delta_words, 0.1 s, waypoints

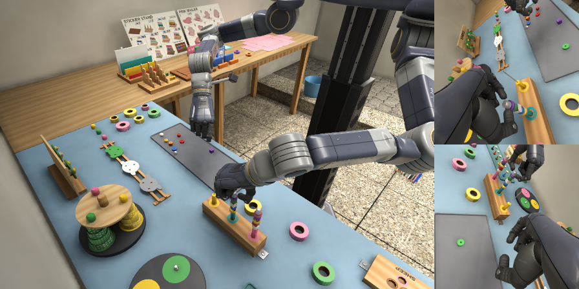R -27 501 676, 0 100 -3, 6 -3 -100, 11, tips 17 28 106, 18 65 108, 7 43 74, -10 40 66, -21 39 60. L 44 503 427, -1 100 1, 82 2 -57, 9, tips 17 -30 106, 18 -64 108, 6 -43 73, -10 -42 64, -22 -40 57. Base. Camera 1444, 0 62 79, 100 0 0

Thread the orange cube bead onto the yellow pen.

R left 1 open 1t500500500m500500500r500499499l500500500 L right 1 away 1 ccw 12t500500500i500500500m500500501r500501501l500500500 B500500500
